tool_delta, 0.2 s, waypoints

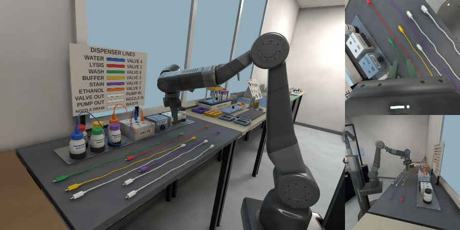R 35 263 875, 16 92 36, 29 31 -91, 22. Base. Camera 410, 3 28 96, 100 -9 0

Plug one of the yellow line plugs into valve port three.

R526497527500511484500 B500500500
